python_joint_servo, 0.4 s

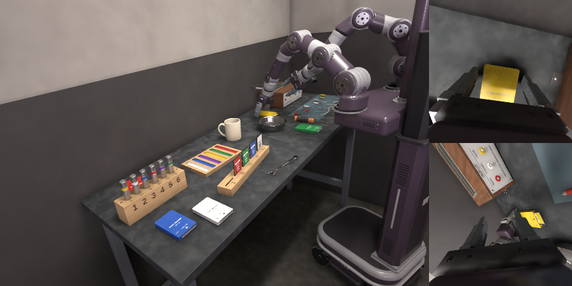R joints -38 15 39 91 -121 25 68, 532 72 142, 78 14 -61, -63 19 -75, 59. L joints -2 53 1 86 -20 21 -143, 611 201 21, 33 11 -94, 31 -95 0, 94. Torso joints 687. Base. Camera -561 1162 531, 81 -42 -41, -51 -85 -12
right.servo_j([-0.658, 0.262, 0.677, 1.583, -2.107, 0.438, 1.191])
right.gripper.move(0.059)
left.servo_j([-0.027, 0.932, 0.021, 1.506, -0.341, 0.361, -2.501])
left.gripper.move(0.094)
torso.move(0.687)
base.move(0.000, 0.000, 0.000)

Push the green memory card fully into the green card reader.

right.servo_j([-0.654, 0.239, 0.703, 1.531, -1.912, 0.376, 1.726])
left.servo_j([-0.033, 0.809, 0.026, 1.563, -0.389, 0.378, -2.450])
torso.move(0.686)
